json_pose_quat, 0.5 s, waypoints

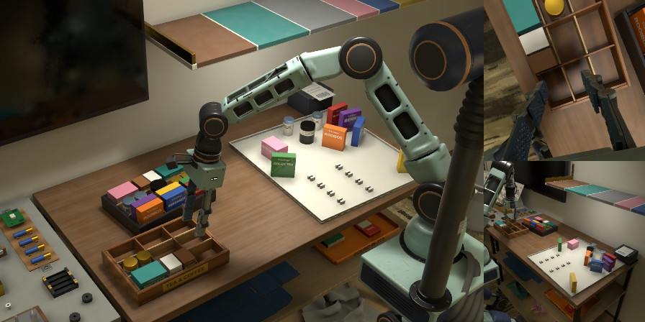R 435 403 126, 3 19 -98, 100 -10 1, 55. Base. Camera -628 1072 1163, 66 -50 -56, -59 -81 3
{"arm": {"position": [0.435, 0.403, 0.126], "rotation": [0.060, -0.737, -0.669, -0.073], "gripper": 0.055}, "base": [0.000, 0.000, 0.000]}

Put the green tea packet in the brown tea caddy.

{"arm": {"position": [0.499, 0.212, 0.138], "rotation": [0.058, -0.818, -0.566, -0.092], "gripper": 0.048}}
